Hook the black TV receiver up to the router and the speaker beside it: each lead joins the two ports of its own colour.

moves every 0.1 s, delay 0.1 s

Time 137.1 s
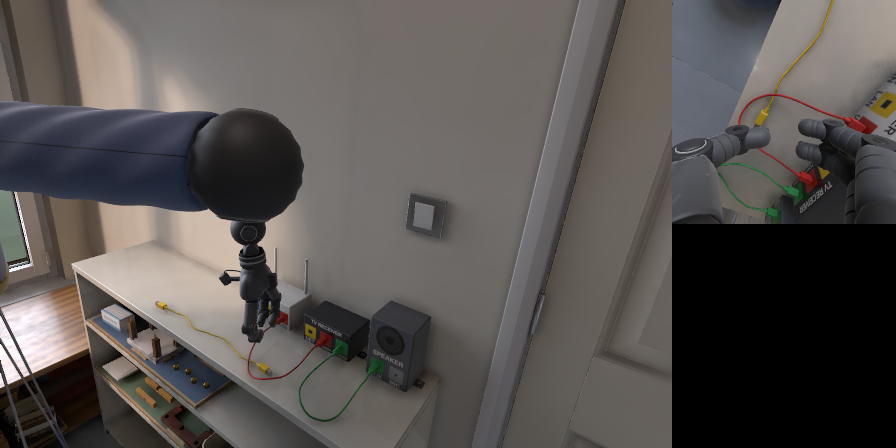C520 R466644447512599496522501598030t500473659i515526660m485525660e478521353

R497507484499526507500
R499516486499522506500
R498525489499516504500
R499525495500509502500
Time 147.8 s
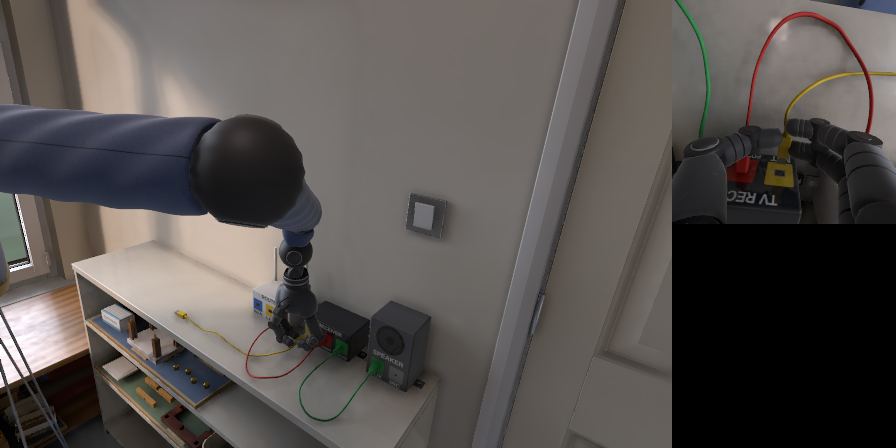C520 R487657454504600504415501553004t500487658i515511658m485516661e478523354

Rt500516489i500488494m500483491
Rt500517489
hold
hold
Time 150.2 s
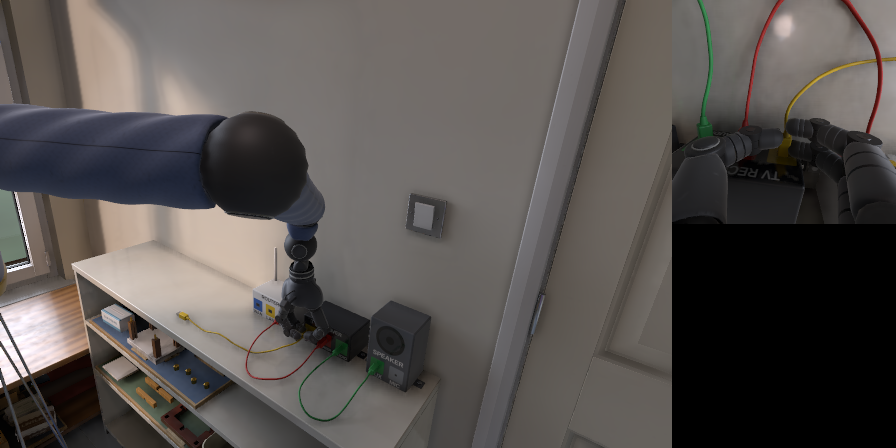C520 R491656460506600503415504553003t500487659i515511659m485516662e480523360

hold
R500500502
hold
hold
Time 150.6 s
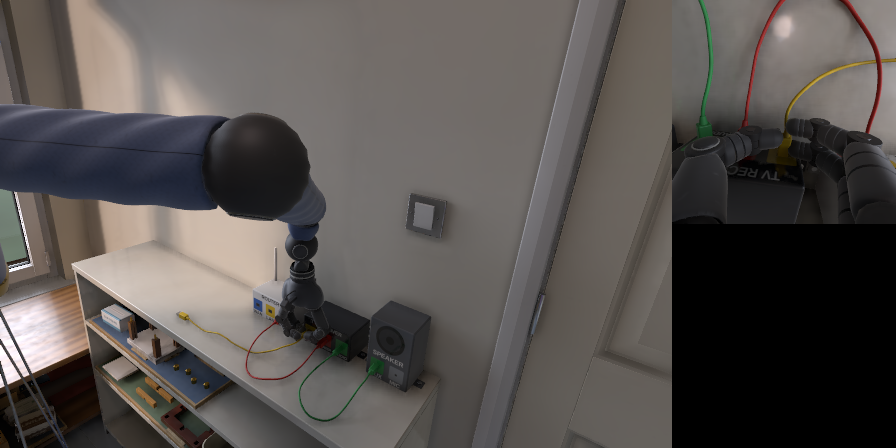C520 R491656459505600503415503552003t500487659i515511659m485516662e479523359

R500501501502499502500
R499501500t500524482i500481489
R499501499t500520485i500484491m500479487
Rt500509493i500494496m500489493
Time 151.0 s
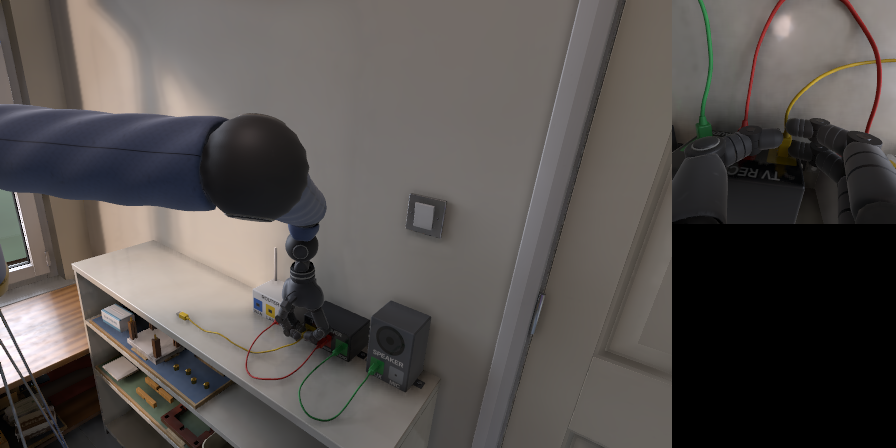C520 R491656459505600504415502552004t500487659i515511659m485516662e479523359

Rt500497499i500504500m500499497
Rt500493500i500507501m500503498
Rt500492500i500508501m500503498
Rt500492501
Rt500492502i500502501
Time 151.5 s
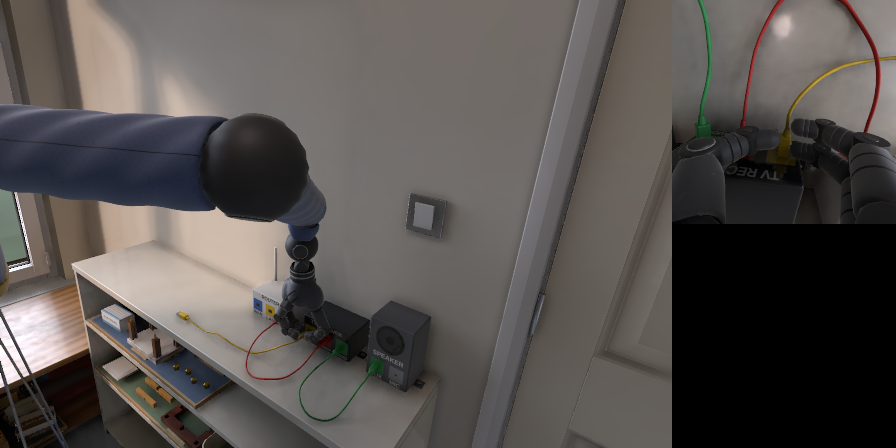C520 R490655460505600504414502551012t500484657i515518660m485518660e479523358

Rt500492502
Rt500493503i500499500
hold
Rt500496503
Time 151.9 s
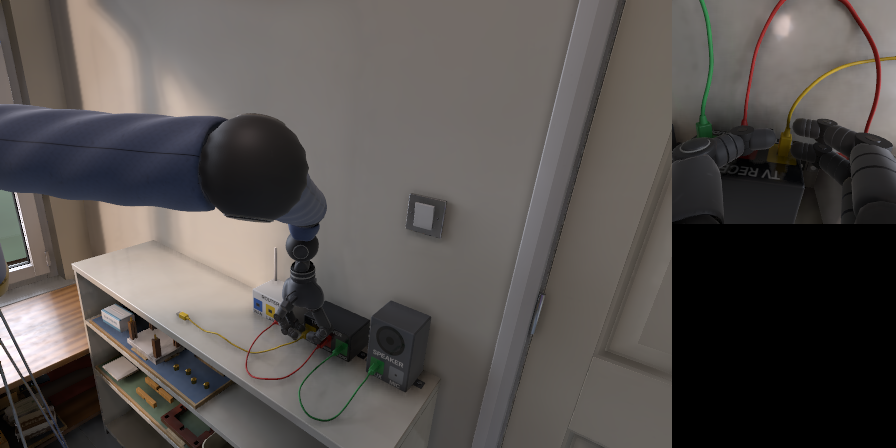C520 R491655459505600505414502551018t500478658i515519660m485519660e479523358

hold
Rt500497503
R497497498t500498503
R495488496501499501500
R486480497501494499500t500500501
R472474501499487496500t500501499i500501500m500501501
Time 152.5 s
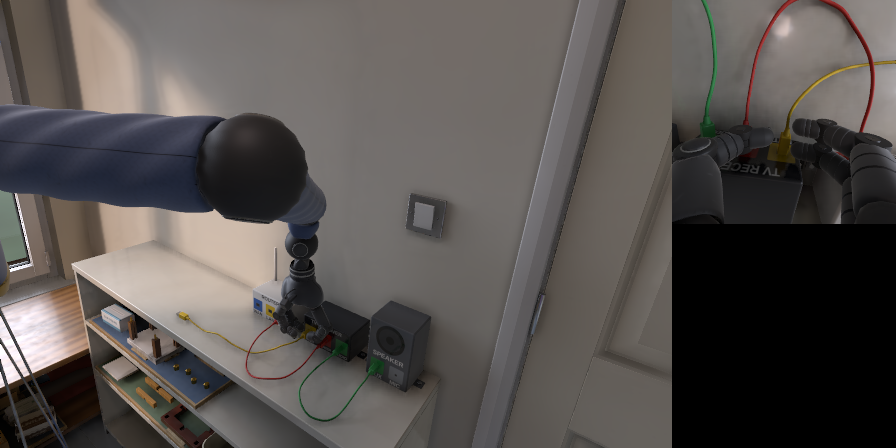C520 R490653459505600505413501550020t500476661i515519660m485519660e479523356

R460477506498481493500t500497498i500507500m500507500e501489505
R454483512499477492500e502491513
R453488513500475491500e503493517
R453490513500475491500e503495518
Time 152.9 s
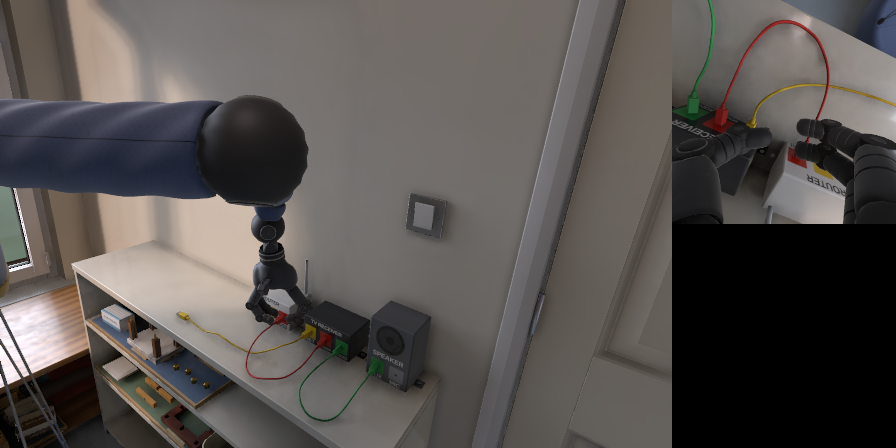C520 R473644462514599507403512523028t500474659i515525660m485525660e479518358

R452492513501475493500e503497516
R452494513501474494500e503501515
R452494513501473496500e502499516
R450499513501473497500
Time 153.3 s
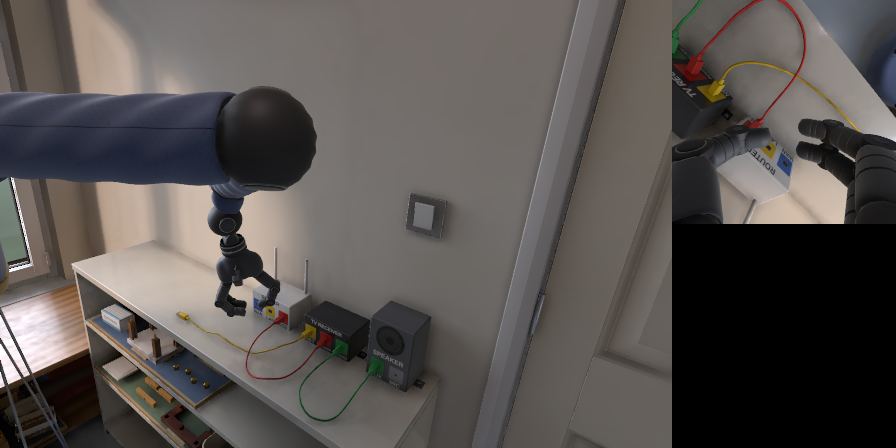C520 R454641469521597515404523485030t500473659i515526660m485526660e480516366

R451500513500474499500
R452501515498474501500
R452505515497474502500e502504532
R452507514496474502500e501503537
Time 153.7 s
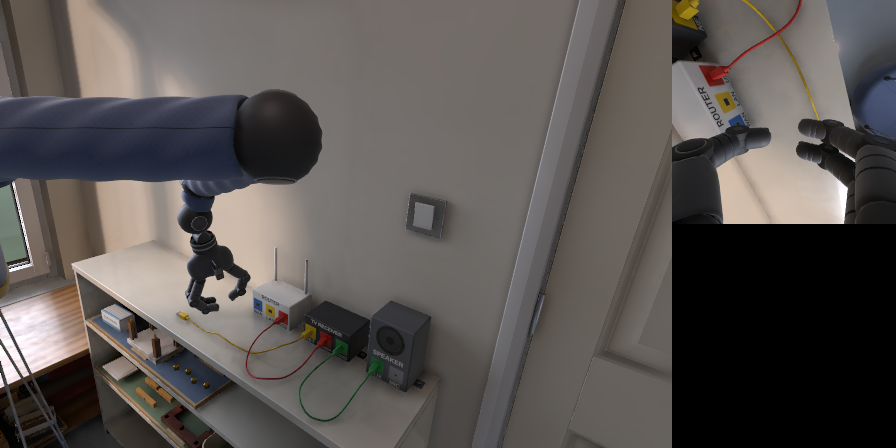C520 R433642475515597520417523449030t500473659i515526660m485526660e482517379

R453508514495474502500e500504542
R453510514494475502500e498506548
R459515513494478502500
R467522510495482501500
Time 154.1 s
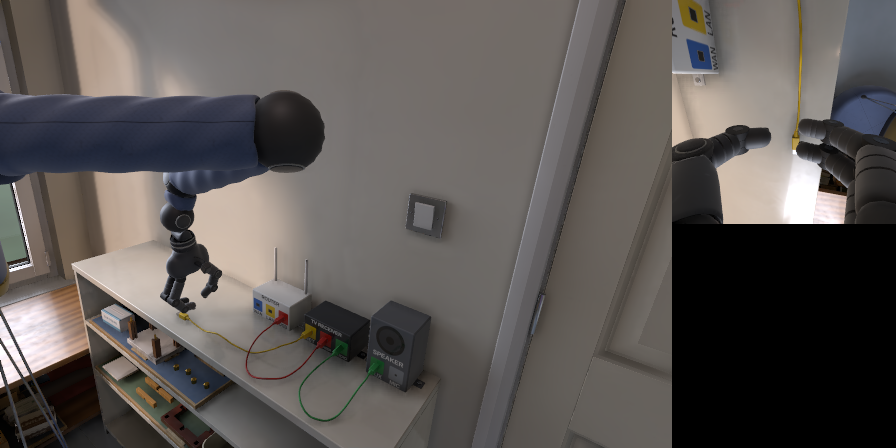C520 R413647482506599516442516420030t500473659i515526660m485526660e482517400

R479523506498489500500
R490521502499495500500
R497513499
R499505500
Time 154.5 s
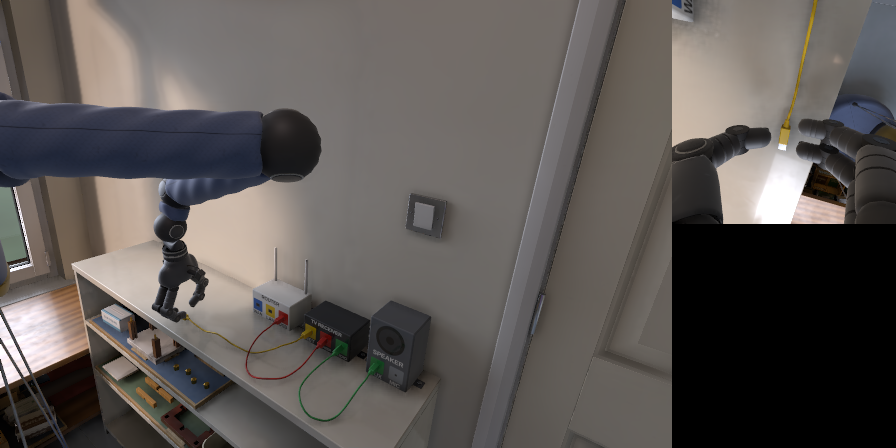C520 R406656484503599513454513412030t500473659i515526660m485526660e481525414

hold
hold
hold
hold
R498503500498500501500
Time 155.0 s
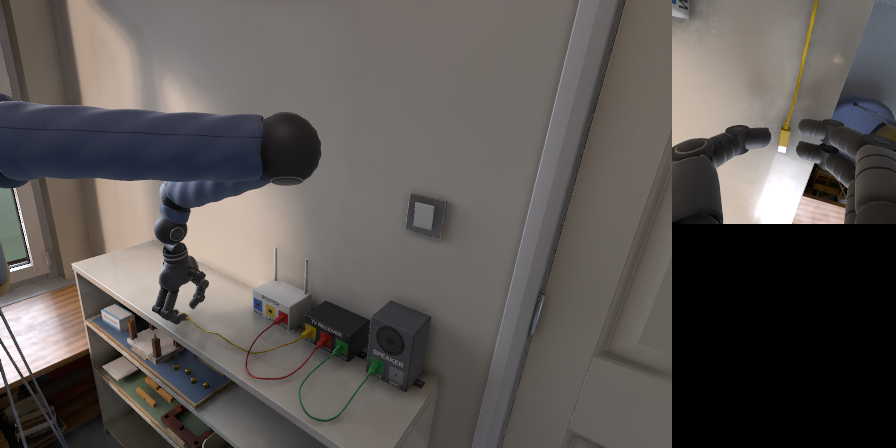C520 R406657484503599513454513412030t500473659i515526660m485526660e481526414

R497508501497500501500t500503500i500496500m500496500
R497510502497500501500t500505499i500497499m500498500e500506506
R498510501t500503500i500497500m500497500e499504503
R499508500t500503499i500498499m500498499e501506498
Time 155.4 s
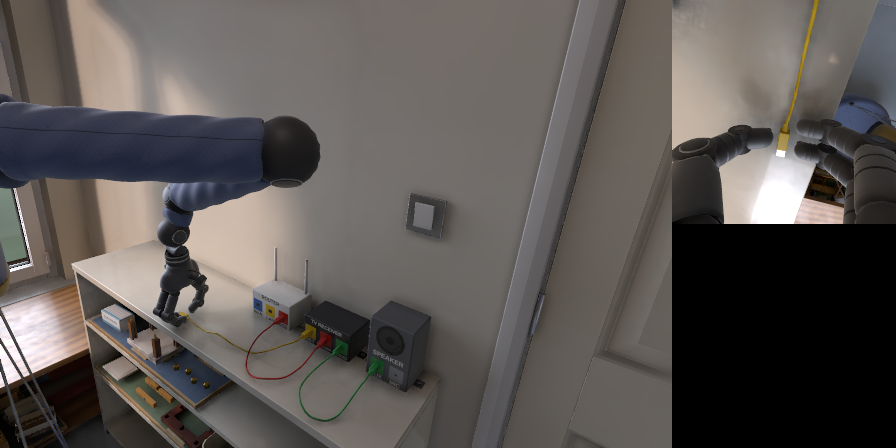C520 R405661485501600509454509412024t500477658i515523660m485524660e480528417

R499507499t500506497i500494498m500495498e501508495
R499503499t500500499i500498500m500499500
Rt500497501i500502501
Rt500496502
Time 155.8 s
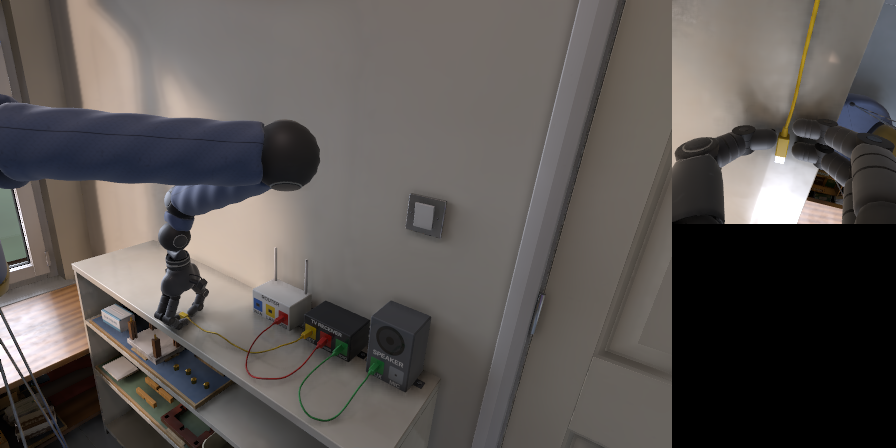C520 R405663485501600509454509412017t500479657i515519658m485521659e480529417

Ri500502502
Rt500502500i500499501m500499500
Rt500507498i500496500m500496499
Rt500513493i500490496m500490496
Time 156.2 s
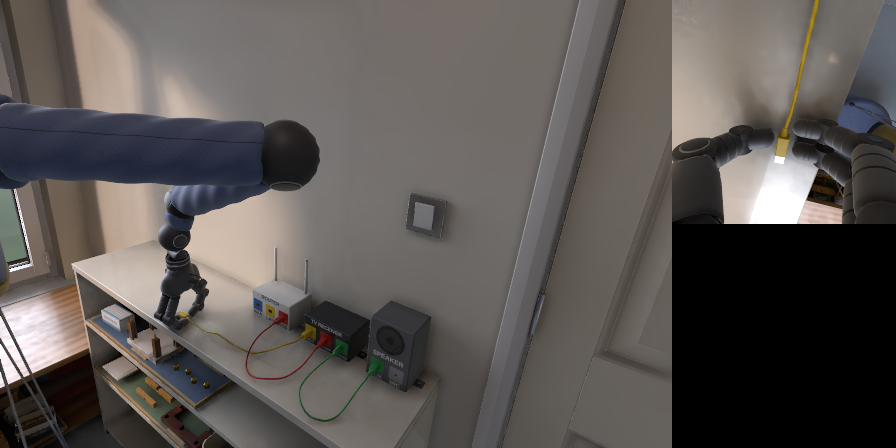C520 R405663485501600509454509412019t500478658i515519658m485520659e480530417

Rt500519489i500484493m500484493
Rt500519489i500484492m500483492
Ri500486493
Rt500519489i500486493m500483492
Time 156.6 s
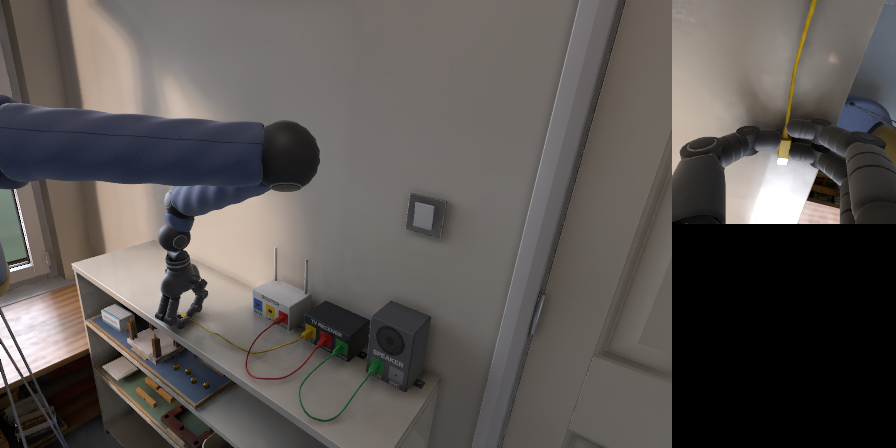C520 R405664485501600509454509412006t500486656i515512657m485516658e480530417

Rt500519488i500485493m500482492
Rt500520487i500484492m500481491
Rm500480490
hold
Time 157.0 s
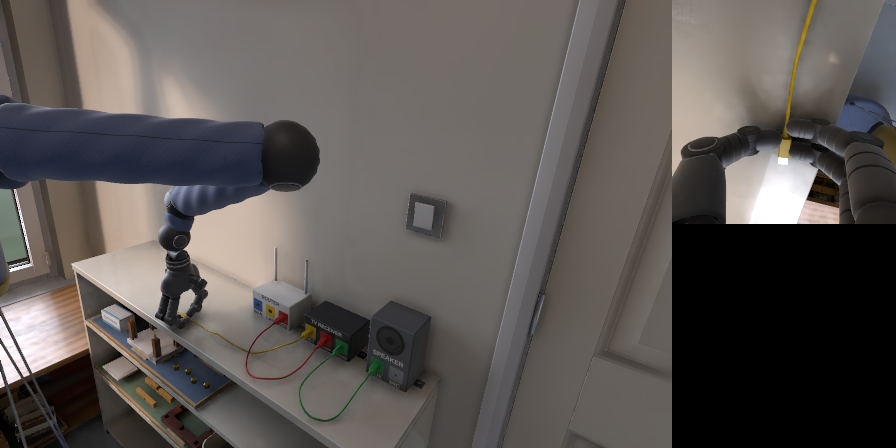C520 R405663485501600509454509412005t500486657i515512658m485516659e480530417

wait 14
Rt500521486i500483491m500480490
hold
hold
hold
hold
R501490500
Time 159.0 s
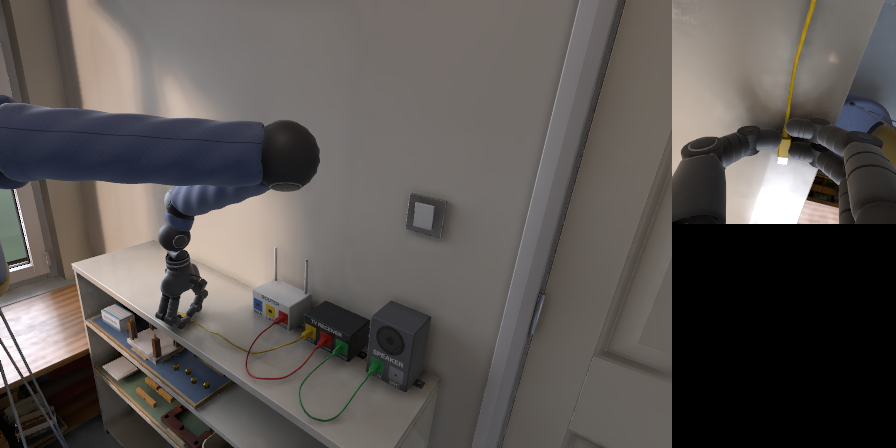C520 R405663485501600509454509412005t500486657i515511658m485515659e480530417

R504478499
R509462498500502500500
R513454498501506500500e503465475
R519460496503515500500e503471467
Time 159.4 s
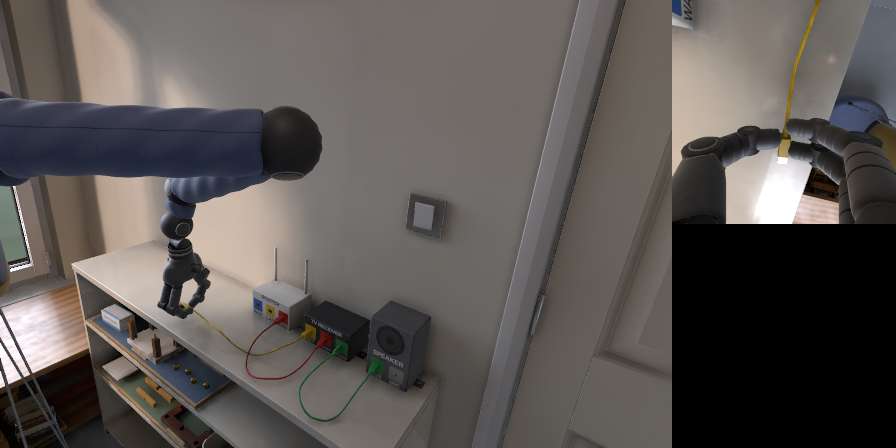C520 R409652484501600510452509413005t500486657i515511659m485515660e481524413

R523473494504523500500
R526483494504527499500
R525487494504528499500
R525490494504528499500
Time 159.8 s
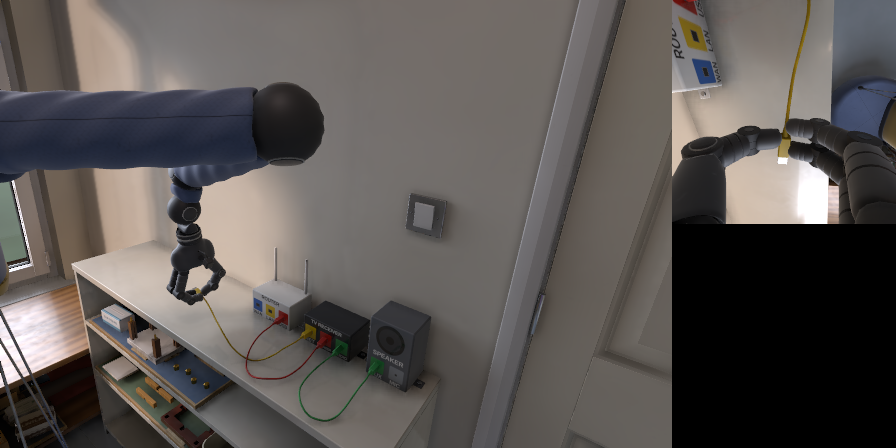C520 R419642481506599514426514434005t500486657i515511659m485515660e482515399

R524492494503528499500e500496480
R524494495501528499500
R525497496500528499500
R526501496499529501500
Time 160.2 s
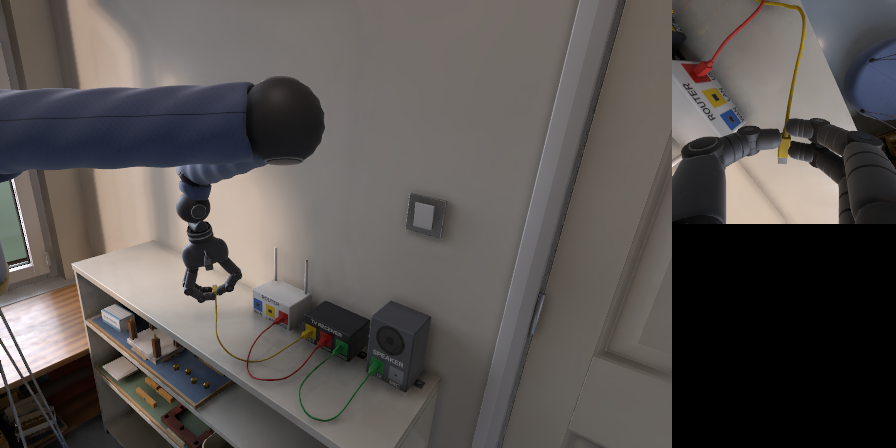C520 R430639479513598514406516471005t500486657i515511659m485515660e482513391

R526504495498529502500e501502489
R525508495498528504500e500504490
R525510496498528505500e501507486
R526511496499528506500t500522485i500483490m500479489e500510485
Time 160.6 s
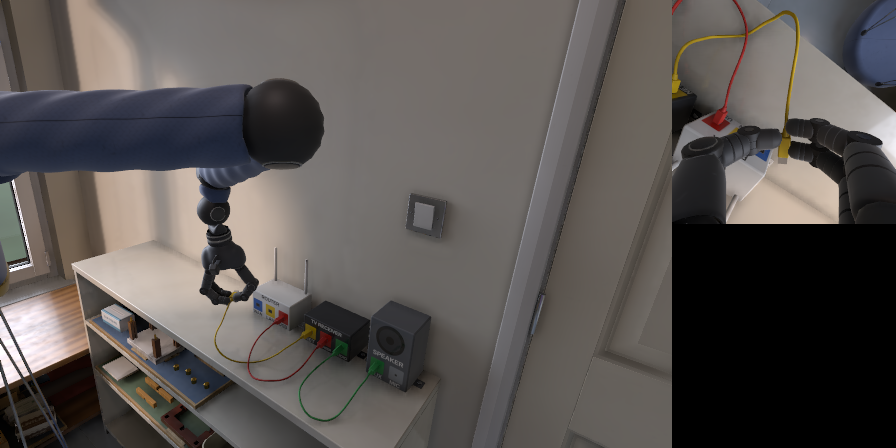C520 R442642476512599506401511513005t500486657i515511658m485515660e482514387

R526513496499527506500
R524518499500524506500
R522522502500520505500
R516522504500512503500
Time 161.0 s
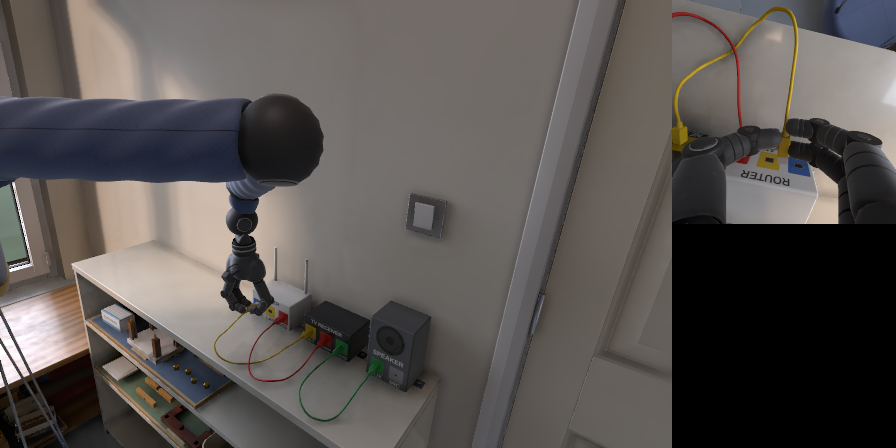C520 R453649475504600502413502549004t500486658i515511658m485515660e482518381

R508517506
R502509504
R499501502501500499500
hold
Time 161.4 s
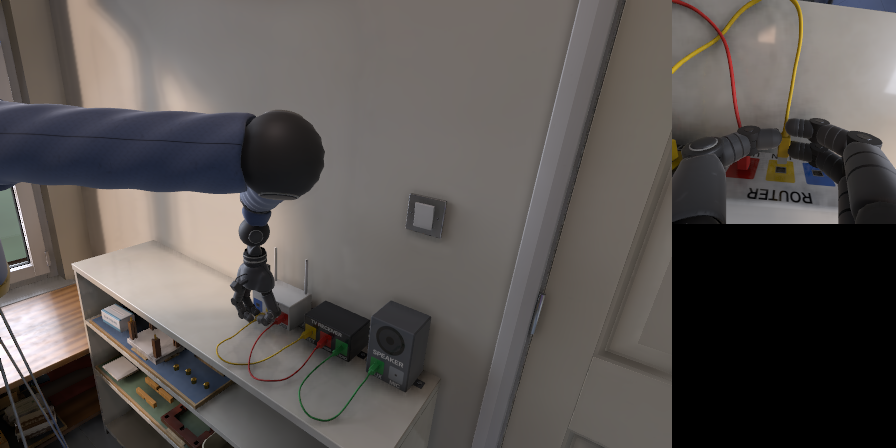C520 R457656477502600502417501555004t500486658i515511658m485515660e483523382

hold
hold
hold
hold
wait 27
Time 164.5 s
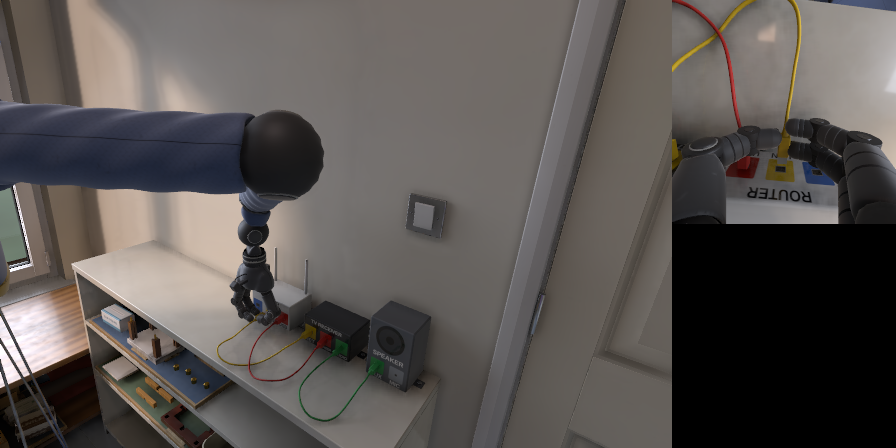C520 R457656477502600502417501555004t500486658i515511659m485515660e483523382

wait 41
R499499500
R500500502501500501500
R501500503e500501497
R502499504501501501500e500499499
R502498505
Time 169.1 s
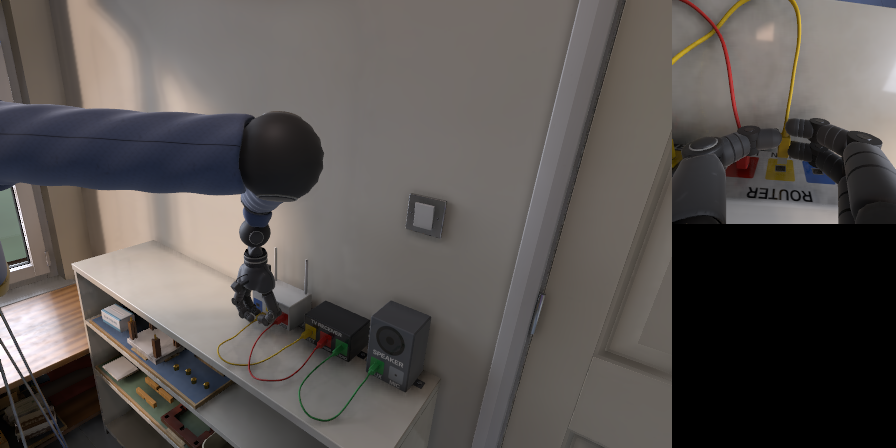C520 R457656477501600503417499555004t500486658i515511659m485515660e483523381

R502498504
R502499504
R502498505
R503498506
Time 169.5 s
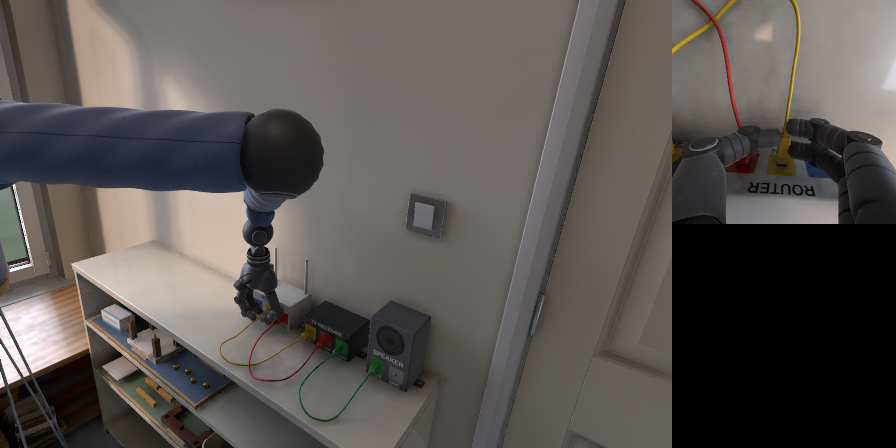C520 R458656479501600503417499556004t500486658i515511659m485515660e483523382

R505499507
R506499509
R507499511
R508499512t500523484i500482490m500478488
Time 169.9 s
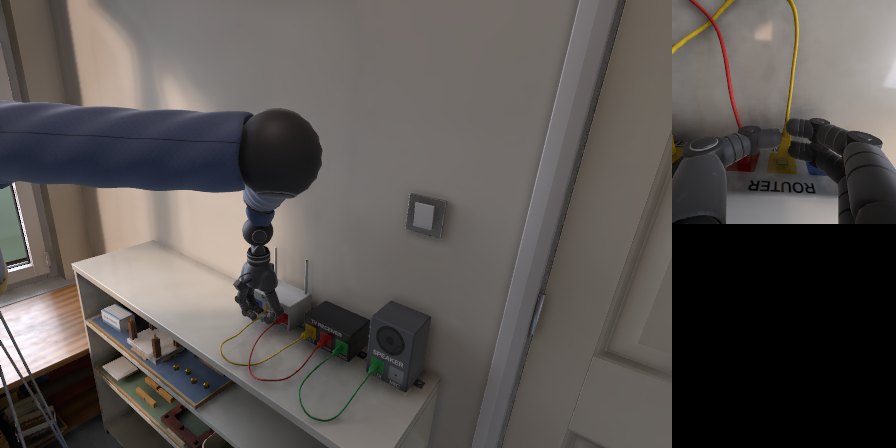C520 R459656479501600503418499558004t500486658i515511659m485515660e483523383

R510500512
R509501510t500523483i500480489m500477487
R508501510
R508502511
